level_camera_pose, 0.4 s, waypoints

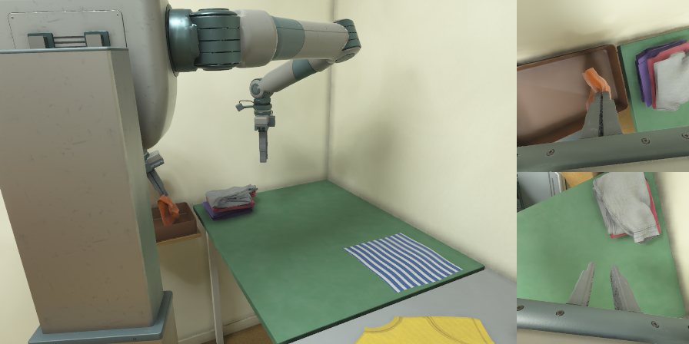R 8 382 1264, 0 100 0, 12 0 99, 30. L -391 519 1268, 33 93 16, 89 -37 26, 3. Base. Camera 1414, -1 33 94, 100 3 0
R502596566500600500512500599030 L402630567533593516589463526003 B500500500

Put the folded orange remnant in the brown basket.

R502595566 L377651558552583522576444532000
